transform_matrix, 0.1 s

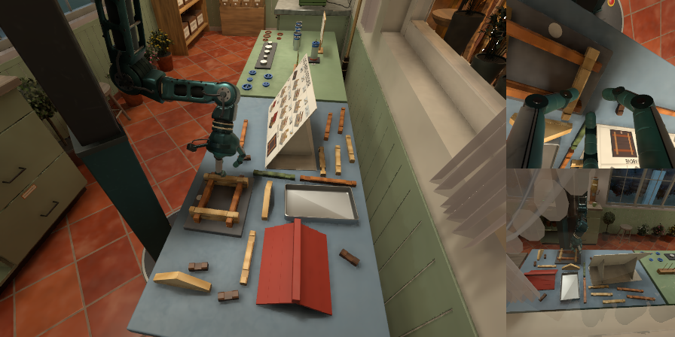R 169 -139 90, 7 14 -99, 77 63 14, 43, tips 0 -30 153, 25 15 152, -26 15 153. Base. Camera -83 -674 666, 39 58 -71, 82 -58 -3
matrix: -0.637 0.767 0.071 0.169 0.768 0.625 0.137 -0.139 0.061 0.142 -0.988 0.090; gripper: 0.043; thumb: 0.000 -0.030 0.153; index: 0.025 0.015 0.152; middle: -0.026 0.015 0.153
base: 0.000 0.000 0.000

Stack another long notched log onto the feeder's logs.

matrix: -0.449 0.886 0.114 0.205 0.884 0.423 0.198 -0.112 0.127 0.190 -0.974 0.098; index: 0.026 0.015 0.152
base: 0.000 0.000 0.001
